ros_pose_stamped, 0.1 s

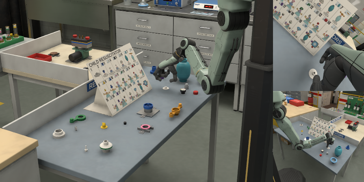R 603 -169 44, -1 1 -100, 92 39 0, 29, tips 21 23 129, 22 90 130, 8 52 90, -14 48 80. Base. Camera -915 1670 994, 64 -67 -39, -73 -69 -2
pose: {position: {x: 0.6033, y: -0.1688, z: 0.0439}, orientation: {x: -0.554, y: -0.833, z: -0.001, w: 0.005}}
gripper: {position: 0.0291}
thumb: {thumb_x: 0.0214, thumb_y: 0.0229, thumb_z: 0.1290}
index: {index_x: 0.0218, index_y: 0.0897, index_z: 0.1305}
middle: {middle_x: 0.0077, middle_y: 0.0524, middle_z: 0.0897}
ring: {ring_x: -0.0137, ring_y: 0.0483, ring_z: 0.0802}
base: {forward: 0.0000, left: 0.0000, turn_left: 0.000}

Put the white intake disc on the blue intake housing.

pose: {position: {x: 0.6037, y: -0.1689, z: 0.0378}, orientation: {x: -0.555, y: -0.832, z: 0.001, w: 0.001}}
gripper: {position: 0.0294}
thumb: {thumb_x: 0.0214, thumb_y: 0.0228, thumb_z: 0.1288}
index: {index_x: 0.0216, index_y: 0.0902, index_z: 0.1312}
middle: {middle_x: 0.0077, middle_y: 0.0516, middle_z: 0.0896}
ring: {ring_x: -0.0137, ring_y: 0.0483, ring_z: 0.0804}
base: {forward: 0.0001, left: 0.0000, turn_left: 0.000}
